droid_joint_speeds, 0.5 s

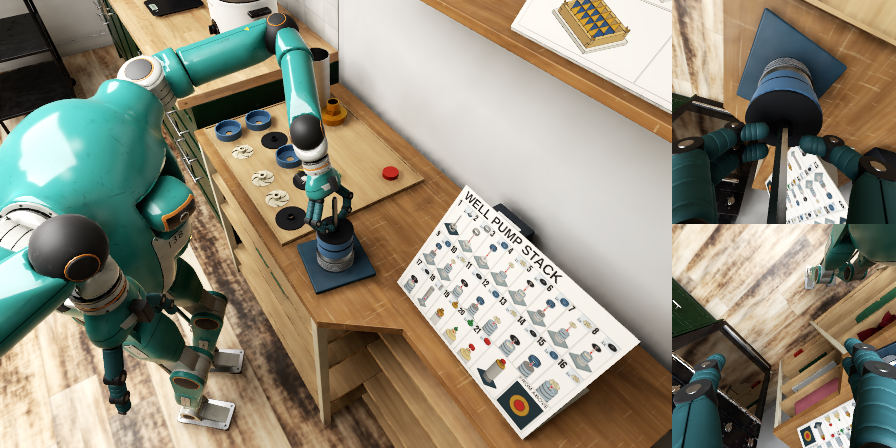R joints -13 104 61 126 -56 108 139, 254 -360 1135, 0 -1 -100, 0 100 -1, 126, tips 0 -75 146, 12 74 147, -12 74 147. L joints 102 58 -88 113 -98 59 135, 483 70 947, 27 -23 -93, 59 80 -3, 29, tips 0 24 130, 12 -22 130, -12 -23 131. Torso joints 468. Base. Camera 558 -613 1730, -7 66 -75, 99 10 -1

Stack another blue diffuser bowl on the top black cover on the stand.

[0.00, 0.00, 0.00, 0.00, 0.00, 0.00, 0.00, 0.00, 0.000, 0.000, 0.000, 0.000, 0.000, 0.000, 0.000, 0.000, 0.000, 0.04, 0.03, 0.04, 0.00, 0.08, 0.05, -0.03, 0.76, 0.000, 0.000, 0.000, 0.000, 0.000, 0.000, 0.000, 0.000, 0.000, 0.000, 0.000, 0.000, 0.000]
